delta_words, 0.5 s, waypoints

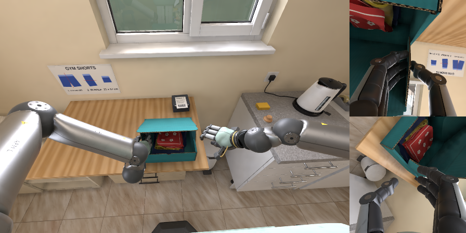R 157 551 354, -41 76 50, -69 -62 37, 38, tips 0 -29 145, 23 27 147, 0 27 147, -23 27 147. L -160 604 400, -7 42 90, -99 5 -9, 0, tips 0 10 144, 23 -6 146, 0 -6 146, -23 -6 146. Base. Camera 770, 0 75 66, 100 0 0

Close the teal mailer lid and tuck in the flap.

R right 3 up 55 near 3 tipnear 13 cw 10 tipleft 29 open 4t500497499i500502499m500502499r500502499 L right 1 tipaway 0t500490495i500504498m500504499r500503499 B500500500
